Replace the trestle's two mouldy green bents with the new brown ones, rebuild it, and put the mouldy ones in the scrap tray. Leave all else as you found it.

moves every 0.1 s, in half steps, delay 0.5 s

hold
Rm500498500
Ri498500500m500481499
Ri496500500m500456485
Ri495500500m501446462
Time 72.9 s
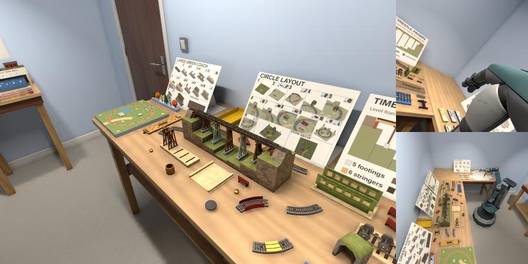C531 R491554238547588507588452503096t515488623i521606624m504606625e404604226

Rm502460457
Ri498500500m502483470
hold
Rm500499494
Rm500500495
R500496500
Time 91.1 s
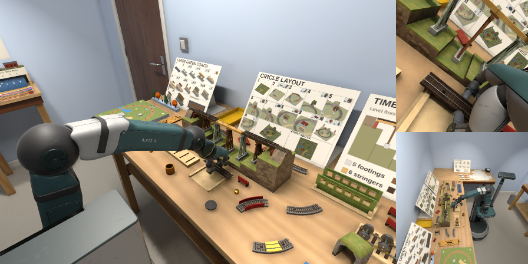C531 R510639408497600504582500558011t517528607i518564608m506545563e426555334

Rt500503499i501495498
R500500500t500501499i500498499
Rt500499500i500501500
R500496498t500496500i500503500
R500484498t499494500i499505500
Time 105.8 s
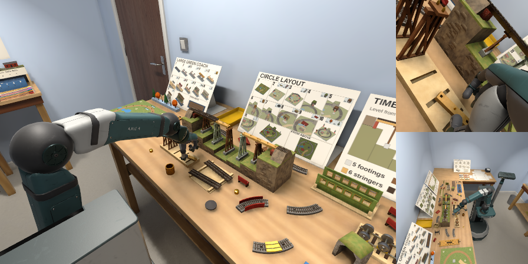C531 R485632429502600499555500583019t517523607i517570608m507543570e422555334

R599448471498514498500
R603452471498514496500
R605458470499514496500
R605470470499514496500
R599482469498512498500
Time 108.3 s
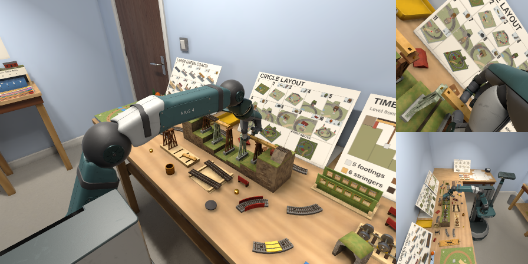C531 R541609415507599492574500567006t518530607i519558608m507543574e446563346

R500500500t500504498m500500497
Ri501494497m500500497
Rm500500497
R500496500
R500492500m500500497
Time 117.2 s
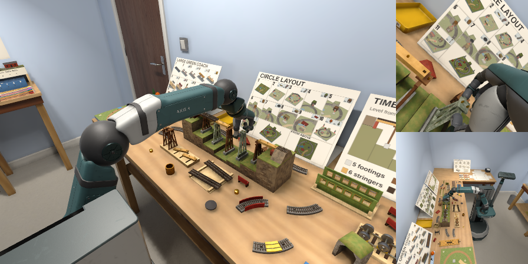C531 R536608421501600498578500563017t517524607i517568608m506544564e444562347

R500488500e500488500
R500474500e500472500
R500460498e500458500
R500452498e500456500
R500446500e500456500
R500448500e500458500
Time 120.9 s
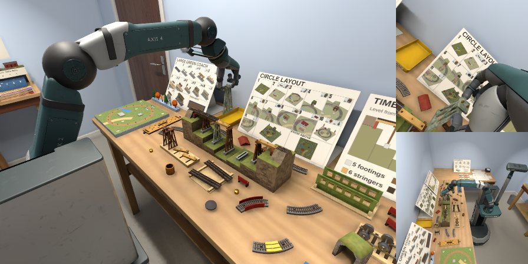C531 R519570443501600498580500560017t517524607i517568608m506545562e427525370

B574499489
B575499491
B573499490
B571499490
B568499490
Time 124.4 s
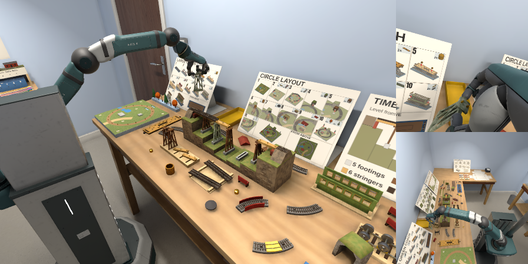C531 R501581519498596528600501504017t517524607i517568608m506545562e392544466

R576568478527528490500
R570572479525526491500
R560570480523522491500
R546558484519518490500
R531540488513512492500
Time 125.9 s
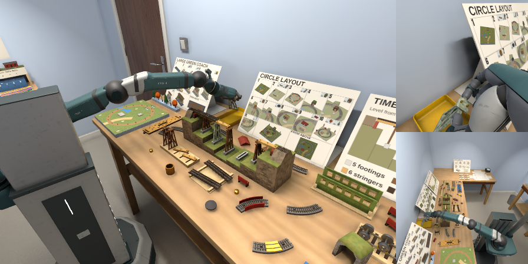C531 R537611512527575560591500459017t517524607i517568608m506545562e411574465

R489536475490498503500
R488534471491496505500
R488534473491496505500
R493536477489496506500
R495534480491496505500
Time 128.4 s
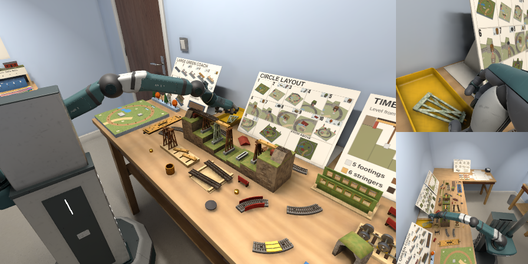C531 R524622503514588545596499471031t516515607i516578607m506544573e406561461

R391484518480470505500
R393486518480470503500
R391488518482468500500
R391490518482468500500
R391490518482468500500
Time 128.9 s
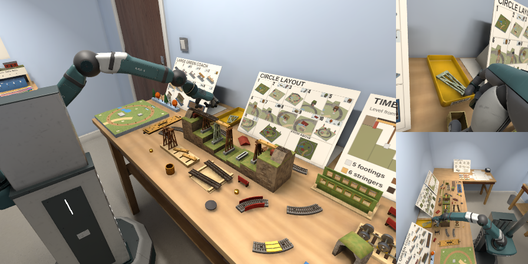C531 R499616505503595531600499493031t516515607i516578607m506543574e389539460

R391492518482466500500
R389494518484466498500
R388494521485466496500
R387494519485466496500
R391496518485466496500
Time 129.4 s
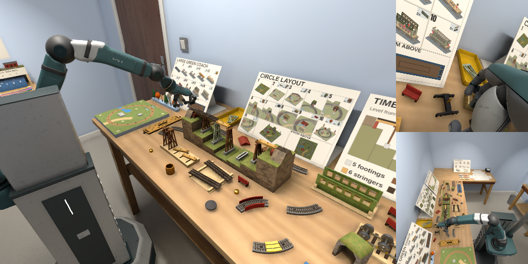C531 R468613508498599514597499524031t516515607i516578607m506543574e370526458

R395498518487468496500
R403498517490472497500
R423500514494478497500
R447500513496484499500
R473500510
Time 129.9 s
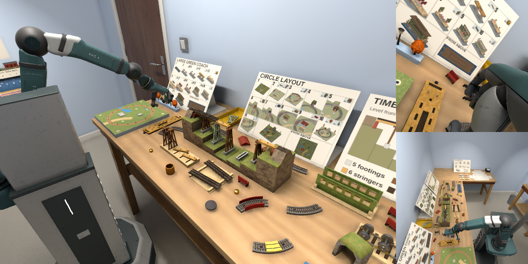C531 R443612510501600501587499550031t516515607i516578607m506543574e351519452

hold
hold
R498500502
hold
B494500500
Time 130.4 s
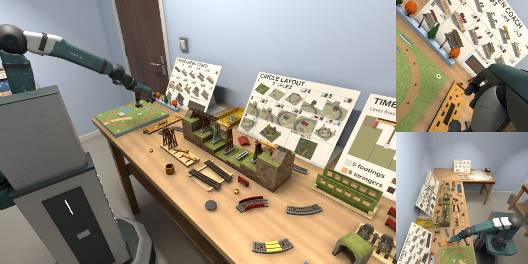C531 R426611512504600496577500564031t516515607i516578607m506543574e341517447

B483500500
B471500500
B460500500
B450500500
B442500500
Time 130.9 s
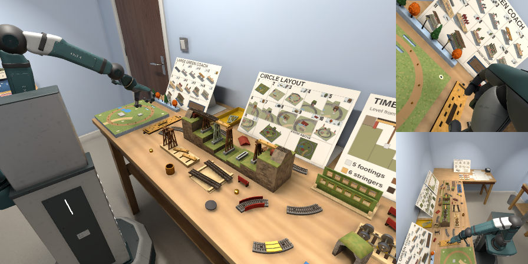C531 R426611512503600496577500564031t516515607i516578607m506543574e341517447

B436500500
B434500500
B433500500
B434500500
B439500500
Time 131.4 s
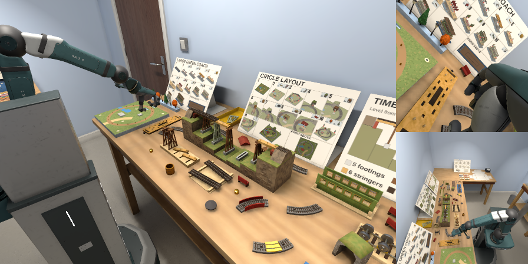C531 R437611493503600496577500564031t516515607i516578607m506543574e353517428

B446500500
B454500500
B463500500
B475500500
B488500500
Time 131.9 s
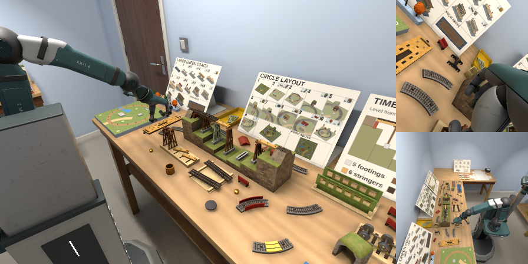C531 R456611463503600496577500564031t516515607i516578607m506543574e371517399

hold
hold
hold
hold
hold
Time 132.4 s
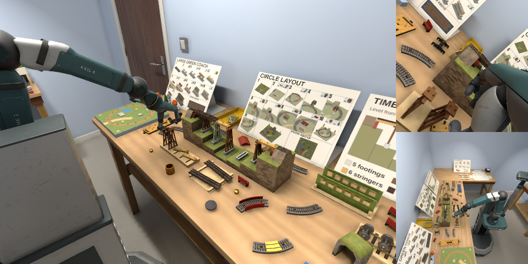C531 R464611449503600496577500564031t516515607i516578607m506543574e380517384

R496518502
R495534505502502502500
R497532504
R498520502
R498508500
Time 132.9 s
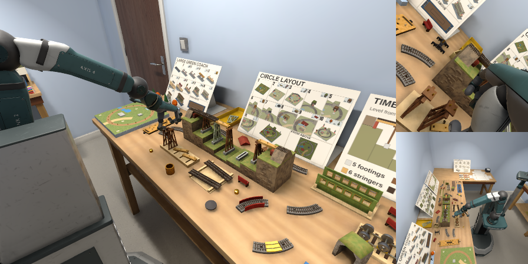C531 R464611449503600496577500564031t516515607i516578607m506543574e380517384

hold
hold
R500502500t501504499i501495500
R498504500t501505499i500495500
R498504500t501505499i500495500
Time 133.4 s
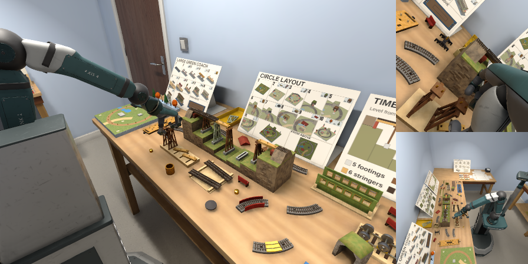C531 R463617450502600497577500563031t516515607i516578607m506543574e382517386

Rt500504500i500495500
Rt500503500i500495500
Ri500495500
Rt501502500i501495500
Rt500498500i500499500
Rt500500499i500498499m500500499
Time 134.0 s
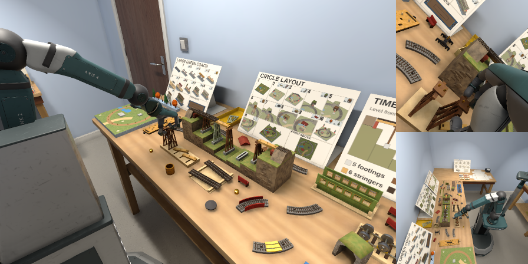C531 R463618450502600497577500563022t516521606i517572607m506543574e382517386

Rt500503499i501497498m500500497
Rt500505499i501496498
Rt500506499i501495499m500500497
Ri500494499m500500497
Rm500500497
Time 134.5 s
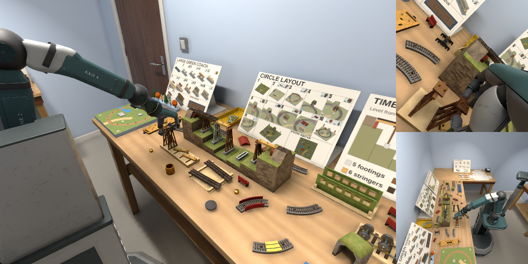C531 R463618450502600497577500563020t517521606i517568608m506543574e382517386

Ri501493498m500500497
R500492500m500500497
R500484500
R500474500m500500497
R502466502
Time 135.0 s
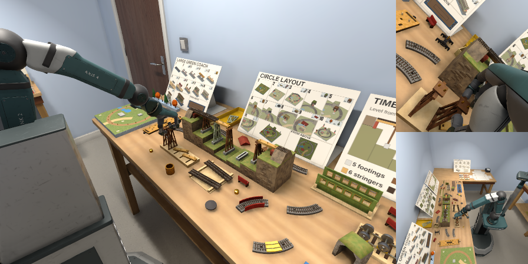C531 R463618450502600497577500563017t517524606i517568608m506543569e382517386

R513460506
R526458511502502498500m500501498
R542462515503502496500
R551466518505504493500
R547476518503502494500
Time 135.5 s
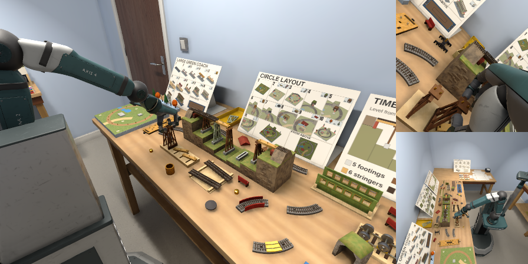C531 R463613450503600497577500563017t517524607i517568608m506544565e380517385

R536486513503502496500
R519494506
R506498501502500498500
hold
hold
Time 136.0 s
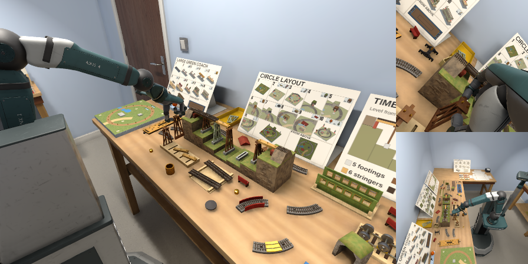C531 R474604455506600500579495562017t517524607i517568608m506545563e383517387

B499500500
B494500500
B483500500
B470500500
B458500500
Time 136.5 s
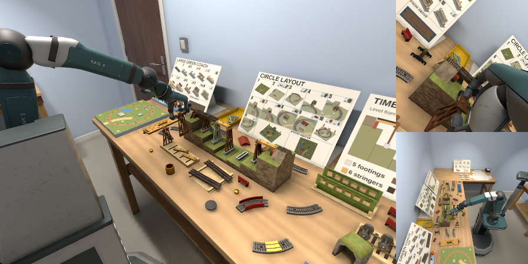C531 R476603455508600501579494561017t517524607i517568608m506545563e385518388

B449500500
B442500501
B436500501
B433500500
B433500500
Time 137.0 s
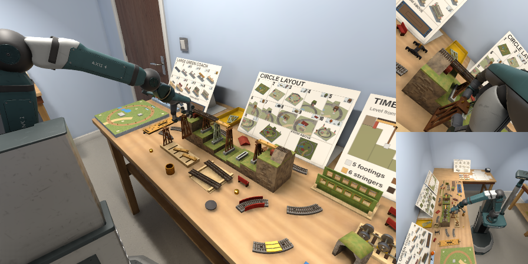C531 R482603445508600500579494561017t517524607i517568608m506545563e391518378

B436500500
B441500500
B449500500
B458500500
B469500500
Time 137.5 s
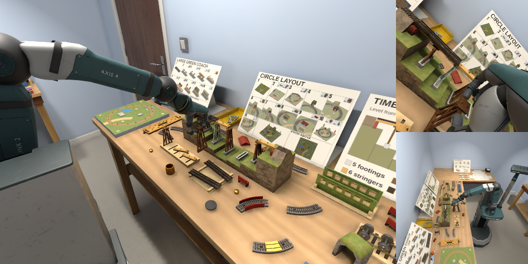C531 R499603417508600501579494561017t517524607i517568608m506545563e408518350

B481500500
hold
hold
hold
hold
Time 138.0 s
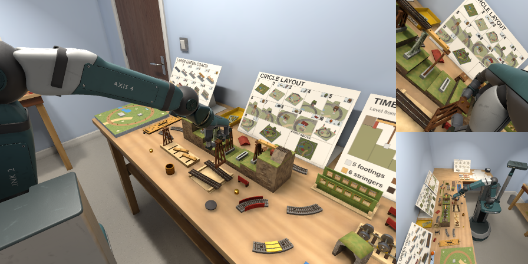C531 R513603395508600501579494561017t517524607i517568608m506545563e421518329

R514498514
R529496537500498500500
R552494560
R566492576502498500500
R571496584502498502500
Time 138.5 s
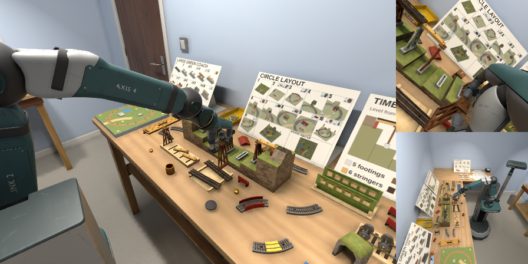C531 R513603395508600501579494561017t517524607i517568608m506545563e422518327

R569500582
R555504566502498500500
R538506545
R519504524
R507504509502502500500
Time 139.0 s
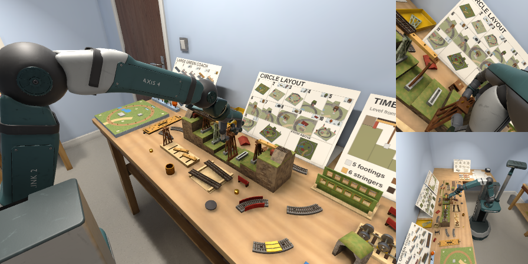C531 R526602410506600501578494563017t517524607i517568608m506545563e436523338

hold
hold
hold
R498514498
R498526498502500498500
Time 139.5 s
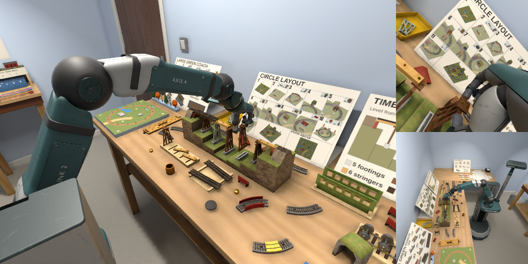C531 R535603421505600502577494563017t517524607i517568608m506545563e445529346

R500528498
R500524498
R500520498
R500514500
R498508500
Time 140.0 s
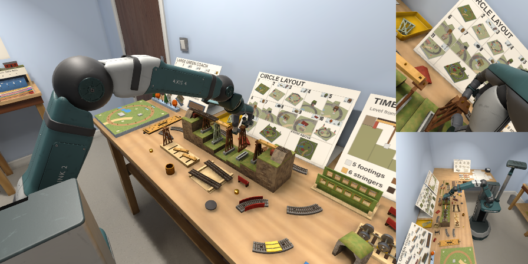C531 R535606421506600503577494563017t517524607i517568608m506545563e445529346

R496504499
hold
hold
hold
R502502500496500502500
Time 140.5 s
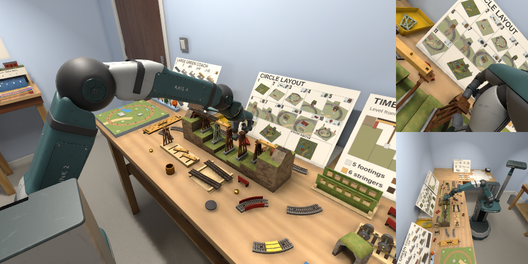C531 R535610421506600503577493563017t517524607i517568608m506545563e446530347

R504504501495500507500
R507506505495500507500
R507506505495500507500
R504508503
R502506502
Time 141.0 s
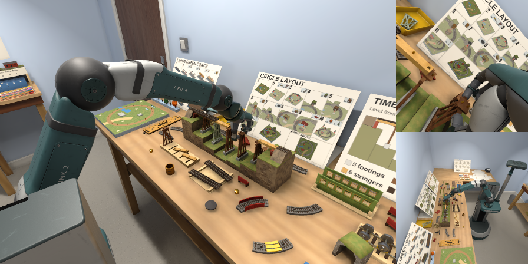C531 R534611420506600503577494563017t517524607i517568608m506545563e446530347

R500502502
hold
hold
hold
R500500500t500502499i501496499
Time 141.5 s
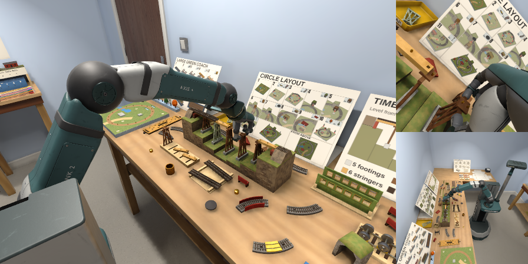C531 R535613421501600499577500563017t517524607i517568608m506545563e449532349

Rt501500500i500499500
Rt500498500i500502500
Rt499495501i499504499
Rt498493500i499508499m500499503
Rt498494500m500500506
Rt500498499i500504500m500500506
Rm500500506
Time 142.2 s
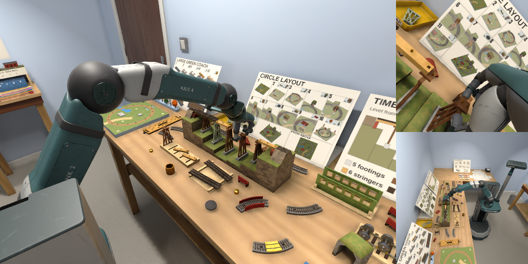C531 R535613421501600499577500563018t517524607i517569608m506545563e449532349

Ri500499500m500500505
R500498500m500500504
R500488500
R500476500
R490470501500498500500m500500501
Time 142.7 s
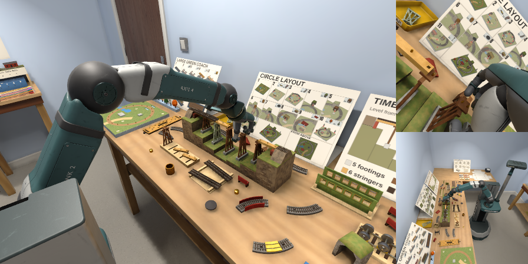C531 R535613421501600499577500563029t516517607i516577608m506544569e449532349

R471468506498494500500
R445474513498488498500
R420486522498482498500
R405504528498480498500
R401520533498478498500
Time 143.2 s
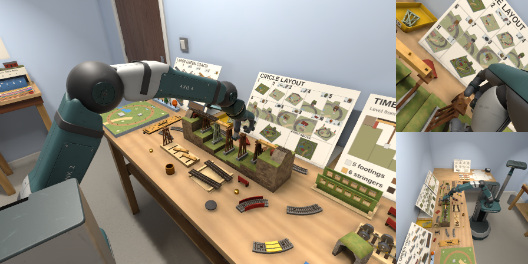C531 R535609421501600499577500563028t516517606i516576608m506544574e447531348

R402532535498478498500
R404542535498478498500
R406548536498478498500
R408552536498480500500
R410556538498480500500
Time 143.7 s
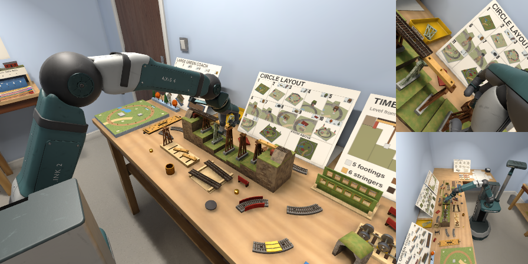C531 R515607427504600497567499575028t516517606i516576608m506544574e437525345

R414560537498478498500
R418562537498478498500
R426560534500480498500
R439552530500484498500
R456540522500488498500
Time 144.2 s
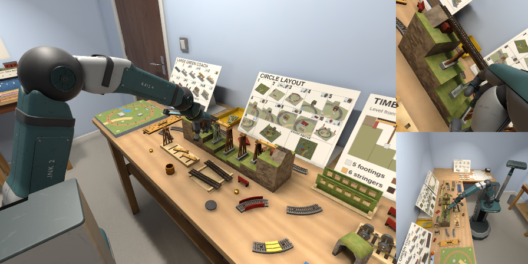C531 R494618434506600496553500585028t516517606i516576608m506544574e431524348

R472524516500492498500
hold
R494502503
hold
hold
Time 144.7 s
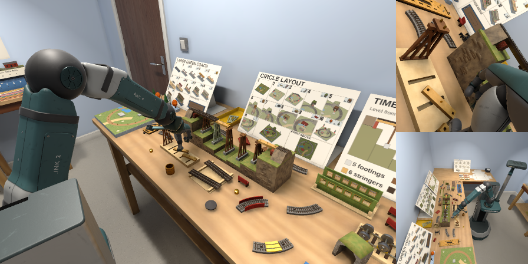C531 R476633442509600496537500593028t516517606i516576608m506544574e429527355

R500500500500500500500
R500502500t501505500i501495500
R500512500
R500522498i500495500
R500518498t500502500i500495500
Rt500502500i500495500
Ri501495500
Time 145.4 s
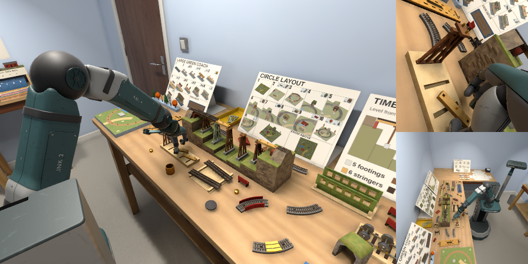C531 R473635443510599497535500594027t516517606i516576608m506544574e429527356

Rt500503500i500495500
Rt501504500i501495500
Rt501504500i501495500
Rt501504500i501495500
Rt500504500i500495500
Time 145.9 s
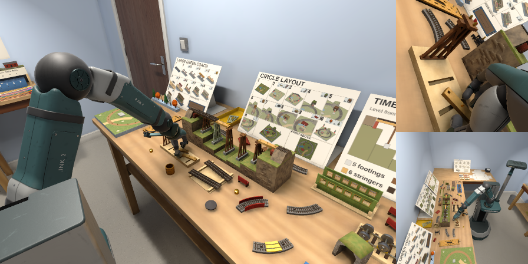C531 R473639443510599497535500594017t517523607i517567608m506544574e430528357

Rt500504500i500495500
Rt500504500i500495500
Rt500500499i500499500
Rt500501498i500498498m500500499
Rt500503498i501496497m500500497
